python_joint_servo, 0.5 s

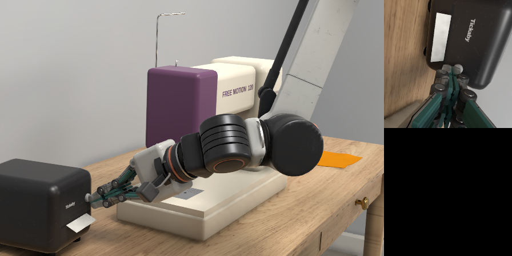R joints -1 43 159 -51 51 153, 708 -143 84, 63 -60 -50, 37 -33 87, 0. Torso joints 16. Camera 857 902 433, -27 -94 -21, -96 27 4
arm.servo_j([-0.013, 0.742, 2.783, -0.886, 0.897, 2.663])
arm.gripper.move(0.000)
torso.move(0.016)

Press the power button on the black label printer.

arm.servo_j([-0.016, 0.740, 2.787, -0.888, 0.898, 2.666])
